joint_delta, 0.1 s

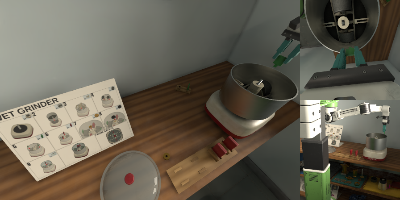R joints 109 106 -96 93 106 -83 80, 528 -546 1135, 0 0 -100, 99 -14 0, 29. Torso joints 483. Base. Camera 503 146 1402, 51 -41 -75, -63 -78 0

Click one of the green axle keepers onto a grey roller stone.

R511484478504483519528471 B500500500
